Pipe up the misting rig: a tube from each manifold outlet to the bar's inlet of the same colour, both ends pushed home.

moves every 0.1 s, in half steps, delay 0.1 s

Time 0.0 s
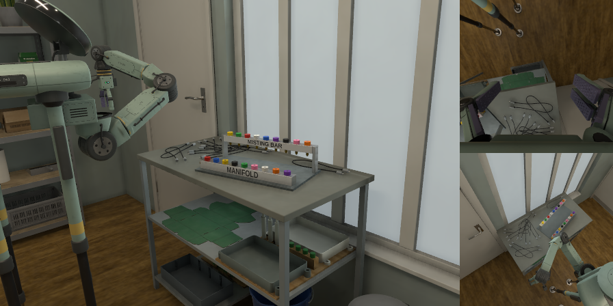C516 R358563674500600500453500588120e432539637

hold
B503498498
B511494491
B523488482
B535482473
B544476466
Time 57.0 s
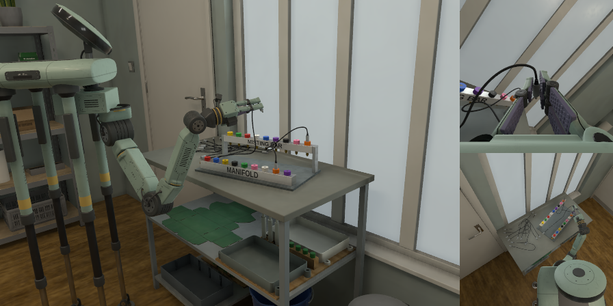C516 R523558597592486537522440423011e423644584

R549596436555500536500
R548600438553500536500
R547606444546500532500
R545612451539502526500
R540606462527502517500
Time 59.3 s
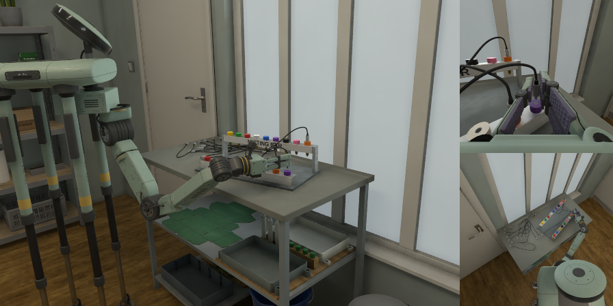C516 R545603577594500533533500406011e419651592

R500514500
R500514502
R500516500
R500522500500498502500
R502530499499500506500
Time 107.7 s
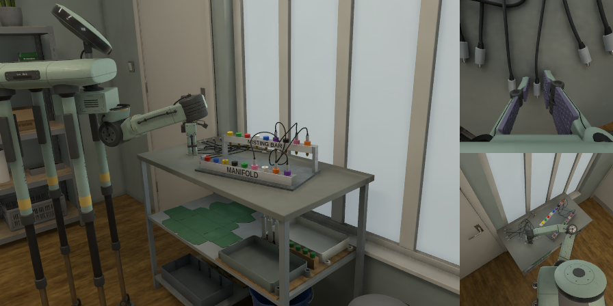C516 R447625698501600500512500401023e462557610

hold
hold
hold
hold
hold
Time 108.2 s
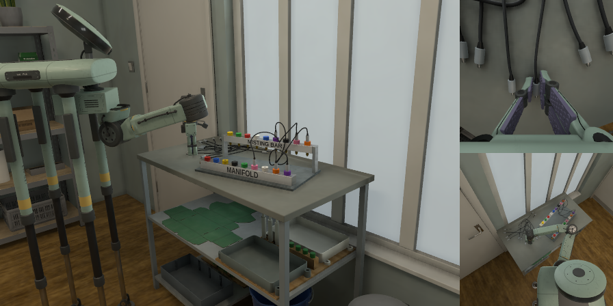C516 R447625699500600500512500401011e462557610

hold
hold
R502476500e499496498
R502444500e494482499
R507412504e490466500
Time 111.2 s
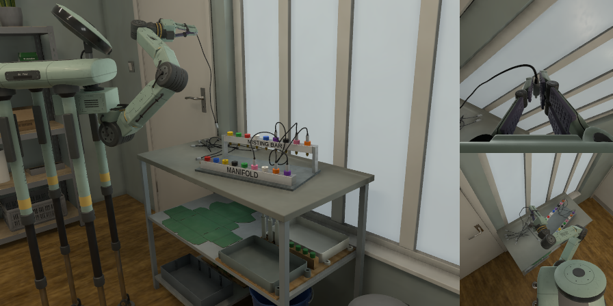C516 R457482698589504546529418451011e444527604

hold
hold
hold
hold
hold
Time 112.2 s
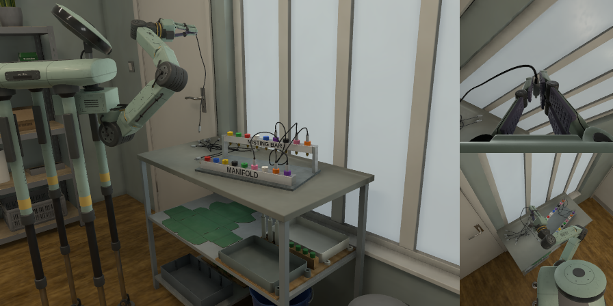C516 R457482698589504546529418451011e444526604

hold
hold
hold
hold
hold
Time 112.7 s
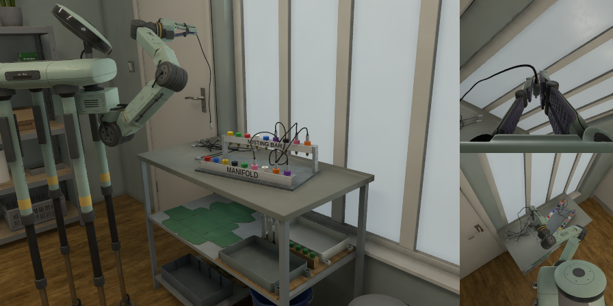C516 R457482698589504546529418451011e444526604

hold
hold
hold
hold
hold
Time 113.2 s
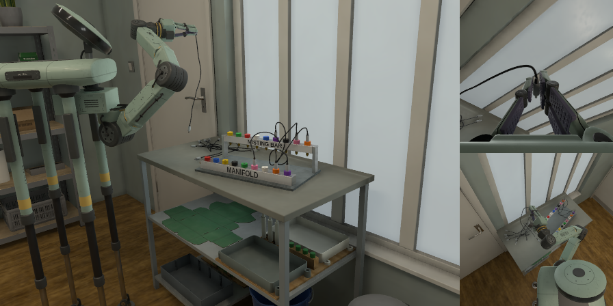C516 R457482698589504546529418451011e444526604

hold
hold
hold
hold
hold
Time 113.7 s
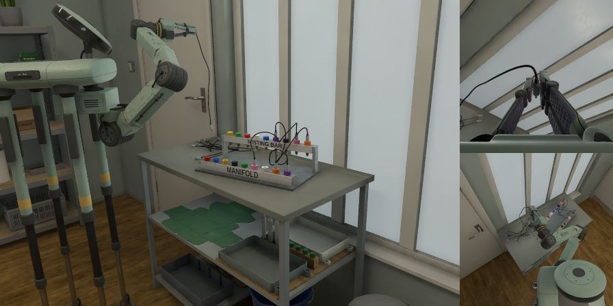C516 R457482698589504546529418451011e444526604

hold
hold
hold
hold
hold
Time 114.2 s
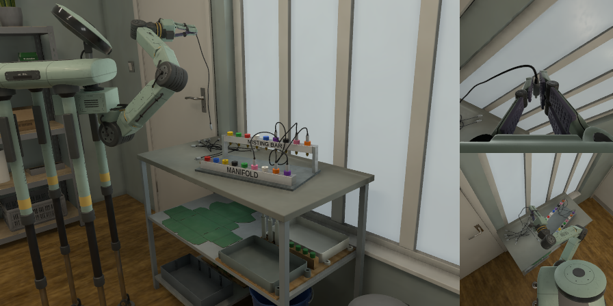C516 R457482698589504546529418451011e444526604

hold
hold
hold
hold
hold
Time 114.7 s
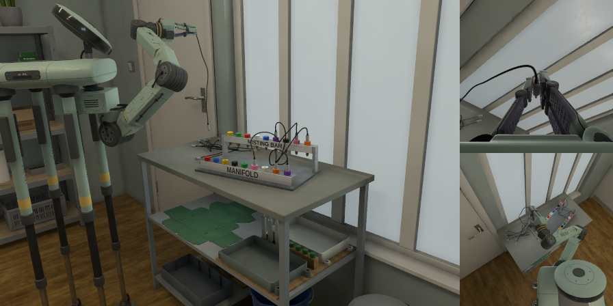C516 R457482698589504546529418451011e444526604

hold
hold
hold
hold
hold
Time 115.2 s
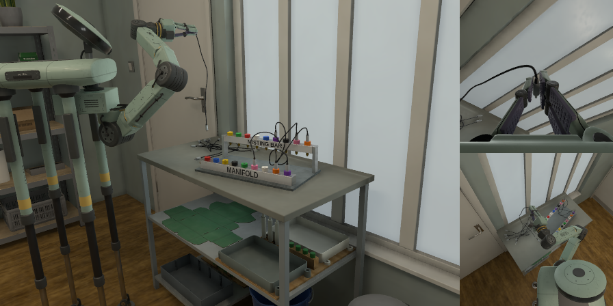C516 R457482698589504546529418451011e444526604

hold
hold
hold
hold
hold
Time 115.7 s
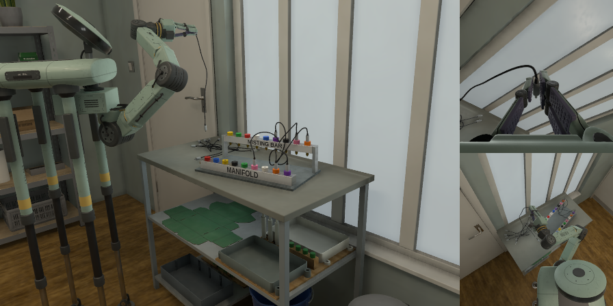C516 R457482698589504546529418451011e444526604

hold
hold
hold
hold
hold
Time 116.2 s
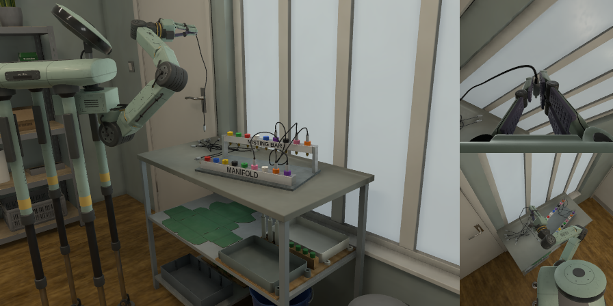C516 R457482698589504546529418451011e444526604

hold
hold
hold
hold
hold
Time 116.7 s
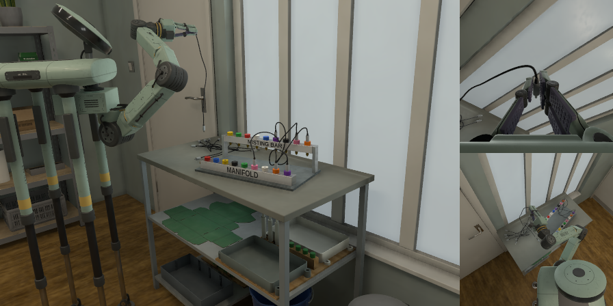C516 R457482698589504546529418451011e444526604

hold
hold
hold
hold
hold
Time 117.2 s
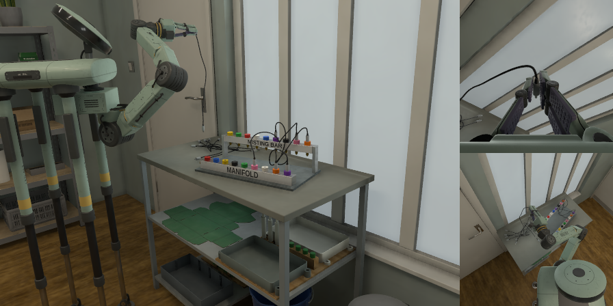C516 R457482698589504546529418451011e444526604

hold
hold
hold
hold
R493514478
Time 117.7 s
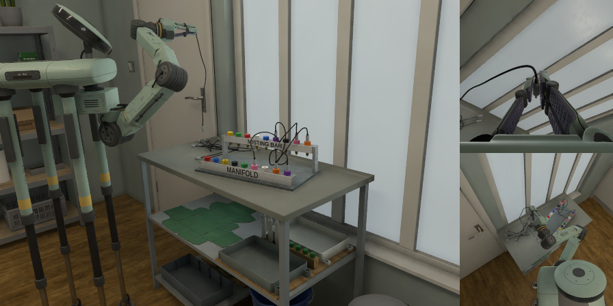C516 R457482698589504546529418451011e444526604

R486532455500498500500
R478554431500490500500
R475574418499484504500
R482602423496478507500e522612419
R494620441493472511500e517632424
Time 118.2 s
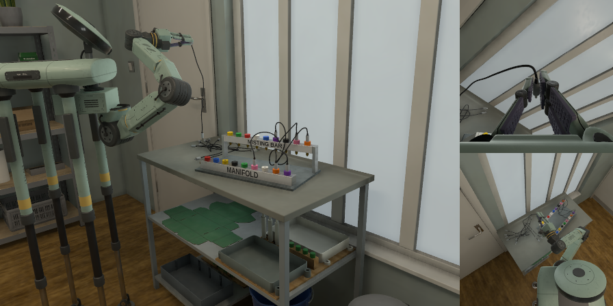C516 R451496683584504554534418453011e448539593

R516624442489470518500e516656434
R538618431486472523500e512672451
R553598420483476527500e496652464
R561588410480480530500e483626469
R567580405480488532500e457586450
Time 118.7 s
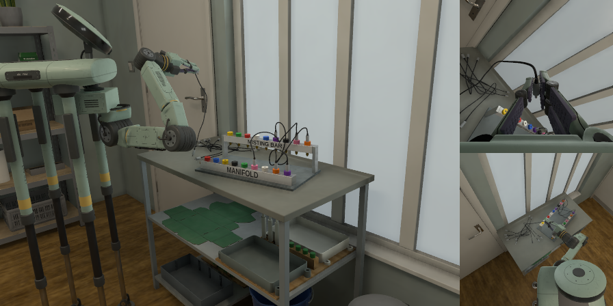C516 R461527662564528572560424476011e449585576

R566580407480492532500e443558441
R562584406486496534500e429550435
R557592411496498532500e440572459
R551596418516500529500
R546598423535500527500
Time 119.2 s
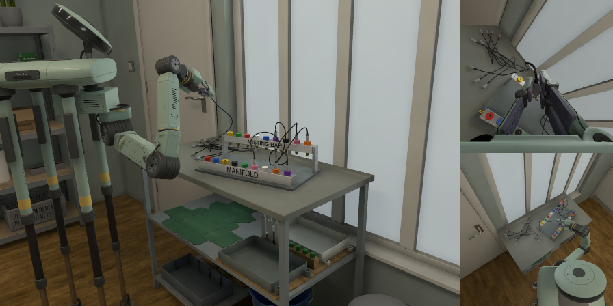C516 R475548640550548572579441484011e436600565

R543600424549502526500
R541598426555502528500
R542600428557500528500
R543602432553500527500
R544606439550500525500
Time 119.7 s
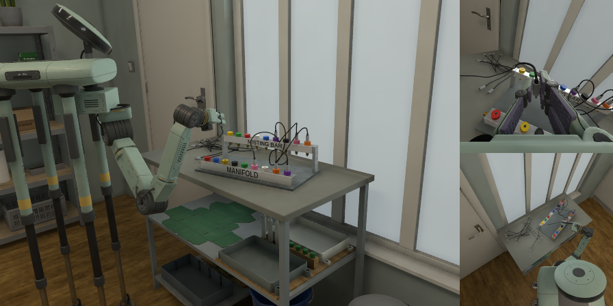C516 R487575620541520589590475464011e420638575

R542608445542502523500
R540600456529502515500
R536588470516500510500
R526558496505500503500
R517532514
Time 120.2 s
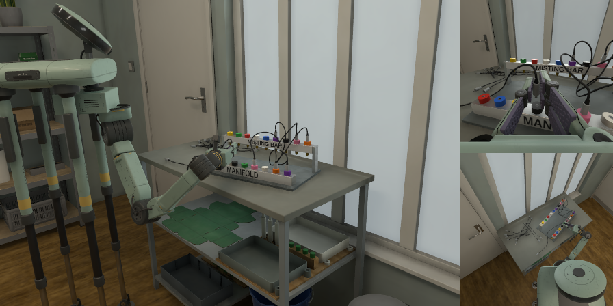C516 R497600608540499592592500460011e410654589

R510516517
R505508512
hold
hold
hold
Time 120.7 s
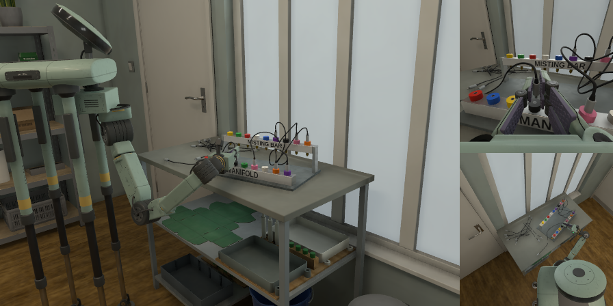C516 R499604611540500592592499460011e410656591

hold
hold
R496506499504500501500
R494512499506500499500
R494514499
R498512500
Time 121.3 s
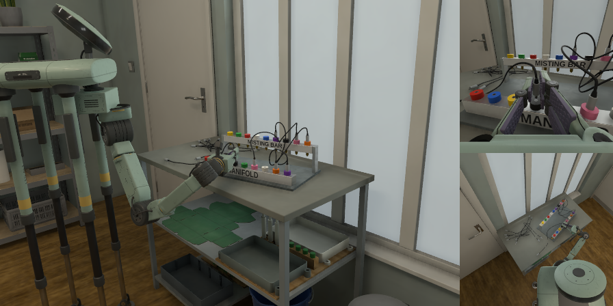C516 R498605611540497591592500460011e409657592

R500514500
R500518502
R501522502497498503500
R503526503495498505500
R503530503492498506500
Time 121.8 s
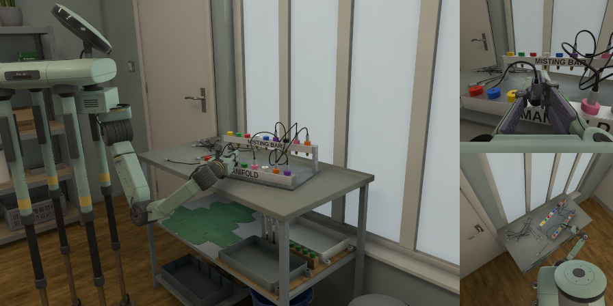C516 R498608611540497592592500460011e408658594

R503530503494500507500
R503528503494500507500
hold
R503520503497500505500
R501512502499500504500
R500504502500500502500
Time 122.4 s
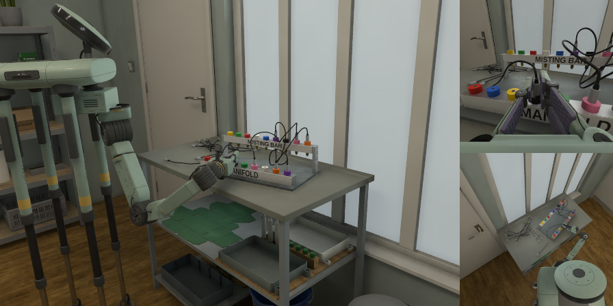C516 R498608611540497591592500460011e408658594

R500498500500500500500
hold
hold
R500496502502500500513
hold
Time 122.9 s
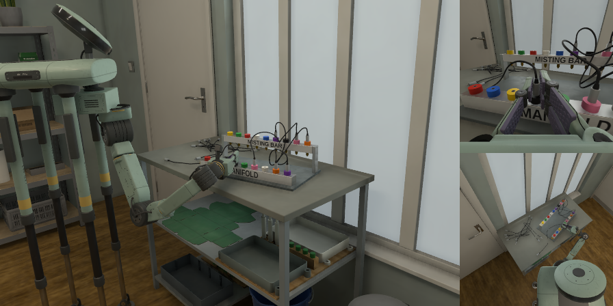C516 R498608611540497591591500460012e408658594

hold
R500502500
hold
hold
hold
R491490477
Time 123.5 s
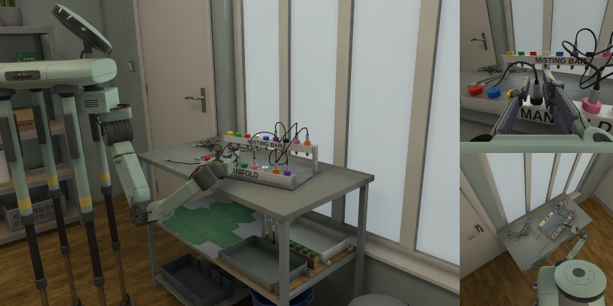C516 R498608611540497591591500460024e408658594

R481474458
R482438463498500501500
R487402485496502509500
R480386514487508526500
R468392539482514541500
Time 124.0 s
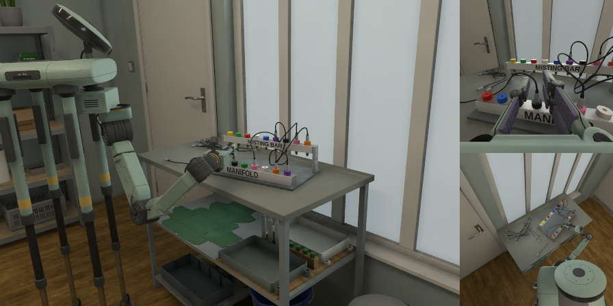C516 R495596605541499591591502459024e410653586

R451418564479520551500
R441444580478524556500
R435466589479528559500
R432484590481532559500e532426454
R430502592481536559500e528402445
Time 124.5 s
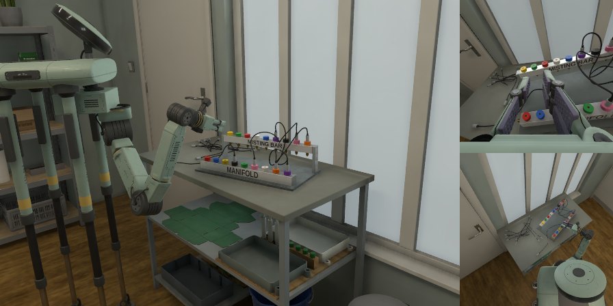C516 R482576622549537579574531440024e416636570

R432514592481540559500e521374433
R434524585481544559500e515344432
R434530583482546557500e533334459
R432534584482548555500e553334493
R434534585483550553500
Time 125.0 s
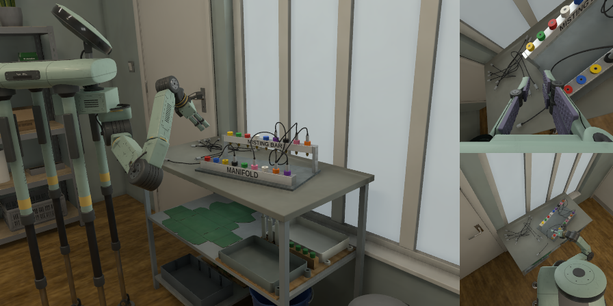C516 R464580646544575550523545413024e423601556

R432534584482550549500
R430536586480552547500
R428536585481552545500e571370604
R427538589482552541500e565388619
R424542592480550538500e567418636
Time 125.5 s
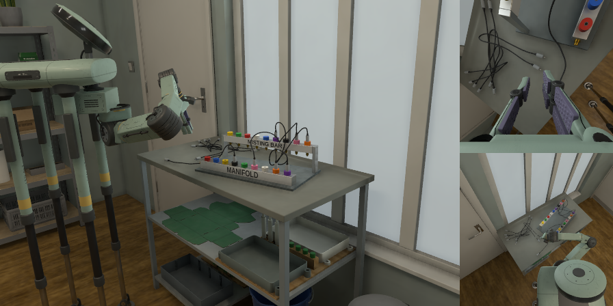C516 R446590668522596518464525410024e442560572

R424544591482544533500e559444638
R436552575488530524500e543472611
R456556553495518513500e527492573
R479550528
R493538513503502505500
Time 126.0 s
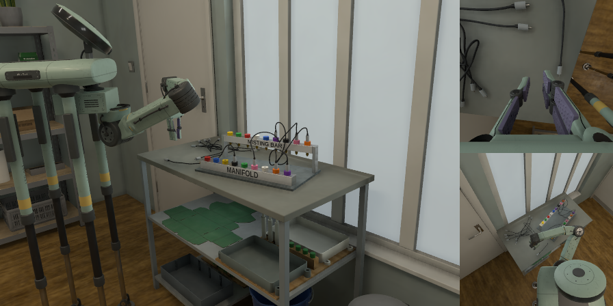C516 R429603688502600499432500426024e455545603

R499522504
R500512502
hold
hold
R500500500
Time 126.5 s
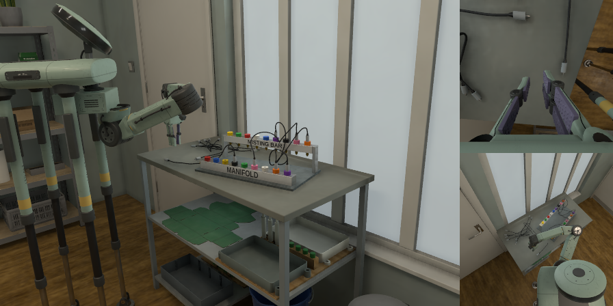C516 R428609689500600500432500427024e457547604

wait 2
B499497500
B495490500
B491481500
B487473500
B485469500
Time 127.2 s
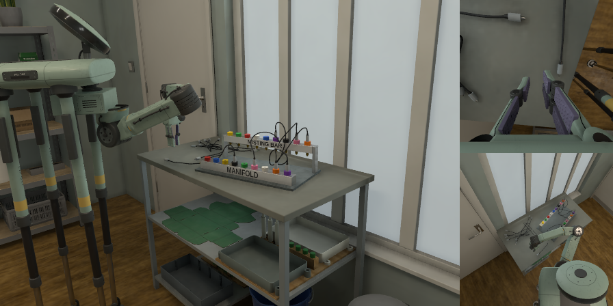C516 R426609684500600500432500427024e454548597

B486470500
B489475500
B494485500
R501502502
hold
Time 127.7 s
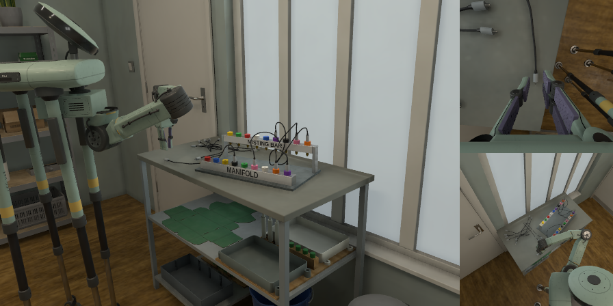C516 R421609671500600500432500427024e450548585

hold
hold
hold
R499536504
R498570508500502500500
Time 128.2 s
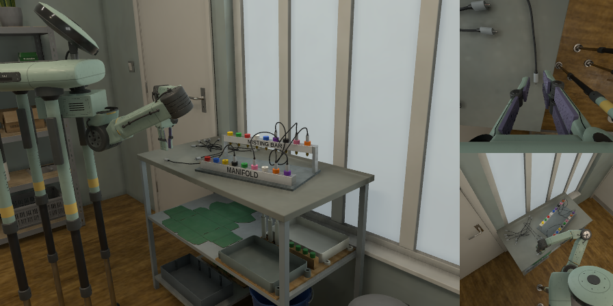C516 R421609672500600500432500427024e450548586

R499570506
R500548502
R500530500
R500520500
R500510500
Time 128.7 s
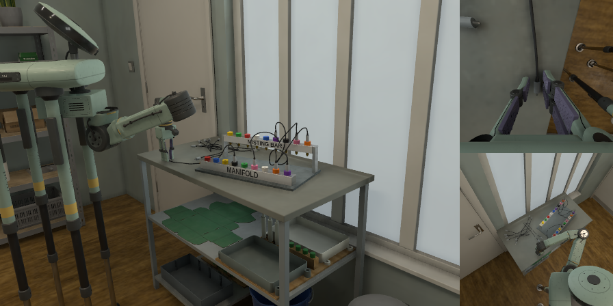C516 R421623673500600500431500428024e452552589

R500504500
R500502500500500500490
R500502500500500500490
R500502500500500500490
R500502500500500500481
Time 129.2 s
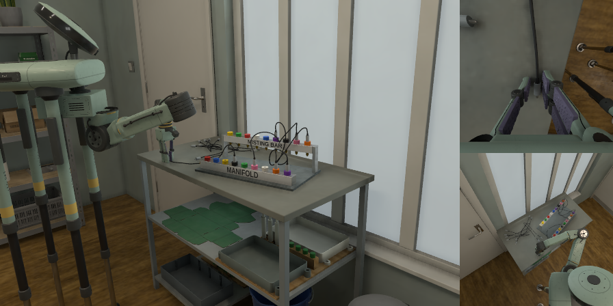C516 R421625673500600500431500428018e452552589

R500500500
Re502508499
hold
R500500500
hold
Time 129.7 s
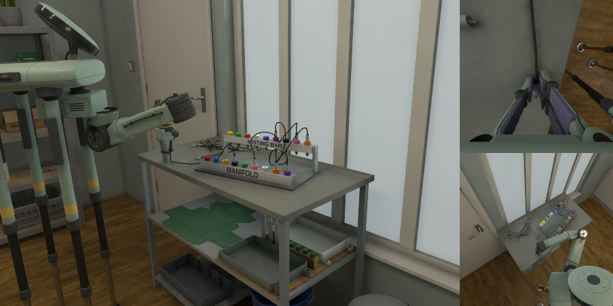C516 R421625673500600500431500428011e453553589

hold
hold
hold
R502476500499498498500
R507446498497496495500
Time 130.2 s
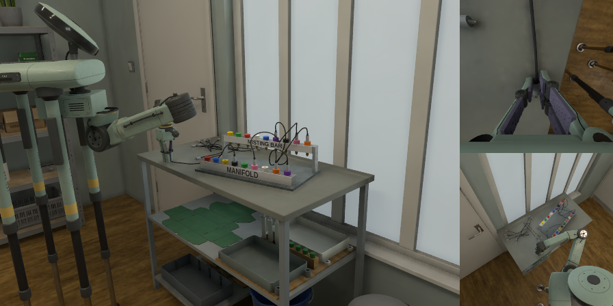C516 R421625673500600500431500427011e452552589

R520416493493488488500
R538400489488482481500e479446503
R554390482485478476500e474446498
R570386476484476473500e470450488
R579392470484476473500e470458480
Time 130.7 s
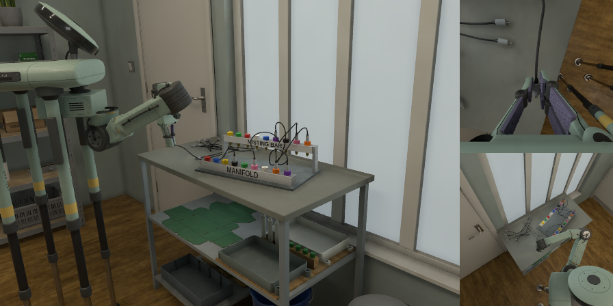C516 R430600670516599493443503418011e446539587

R588398468484476471500e473468475
R595408464485474468500
R605418460488472466500
R611434457488472464500
R621450453489472462500
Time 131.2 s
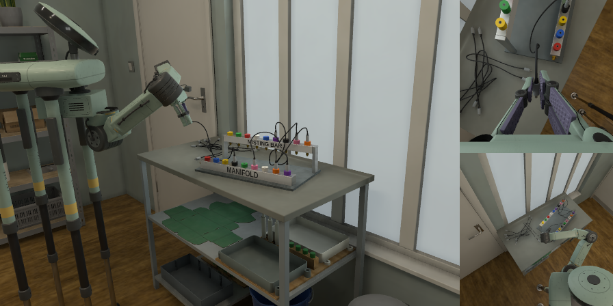C516 R451577662540591489462505408011e441535580

R625472451491470461500
R628488449492470459500
R628496447494470459500
R628500447495470460500
R624500448500470459500
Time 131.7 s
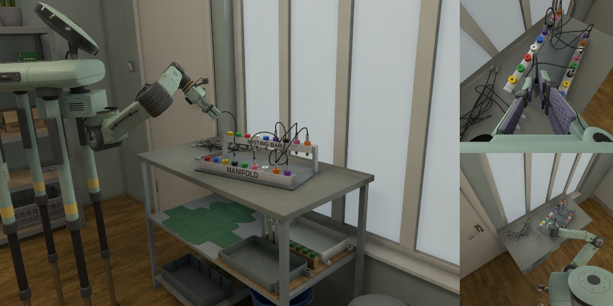C516 R484570649570571497490505401011e434543562

R626502447500468457500
R624502446502468457500
R624502446504468458500
R623504446507468456500
R618510447509468457500
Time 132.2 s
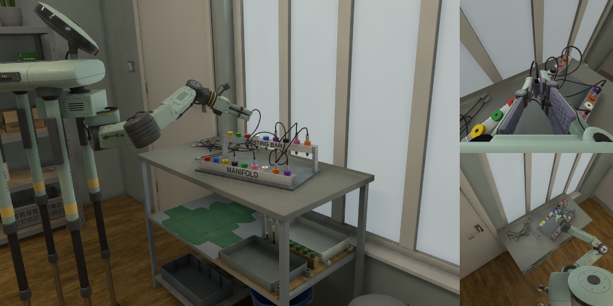C516 R517570635589542519519504402011e426566543

R611528449511468455500e476622480
R602548453513468454500e481622493
R577566472513472462500
R551570492511482474500
R537548509506490485500e516572529
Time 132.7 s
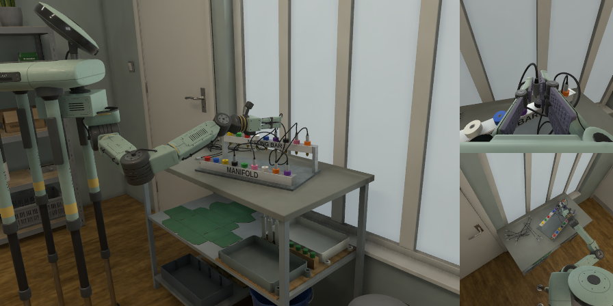C516 R544578623588505547547501412011e421595539

R529522515
R518504513
R511500507
hold
R502500500
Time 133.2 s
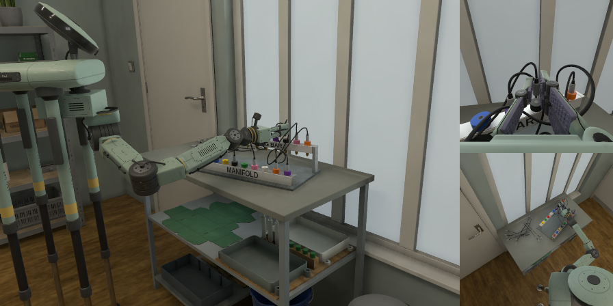C516 R551585626586498550550500414011e425604544

hold
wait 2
R500508500
R500514502498500500500
R500516500
R500514500
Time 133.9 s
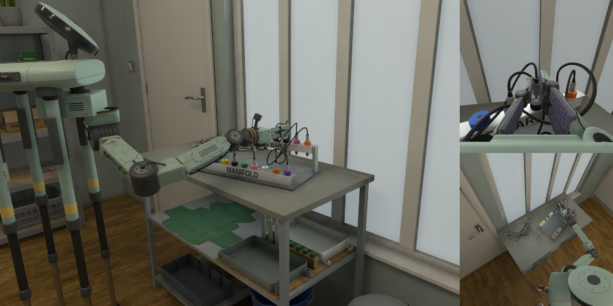C516 R551586626586498550550499414011e425605545

R502518500500500502500
R502522500
R504528501499500506500e499514504
R506536501498502510500e499512504
R506542501495502511500e501502502
